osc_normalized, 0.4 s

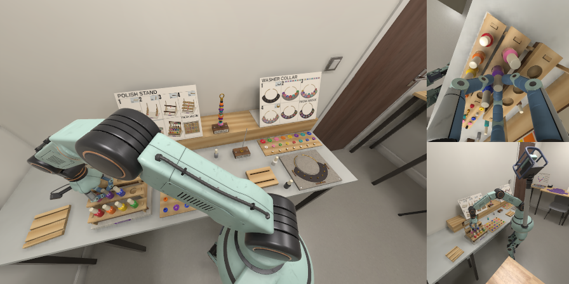R 523 334 962, 1 0 -100, 88 -47 1, 17, tips 0 -17 145, 14 8 145, -14 8 145. Base. Head -43 49. Camera 27 157 1557, 48 -45 -75, -68 -73 0

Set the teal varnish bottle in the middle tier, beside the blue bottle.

[-0.024, -0.026, 0.160, 0.005, 0.004, -0.007, 0.67, 0.000, -0.020, 0.000, 0.021, 0.013, 0.004, -0.019, 0.009, 0.004, 0.000, 0.000, 0.000, 0.000, 0.000]
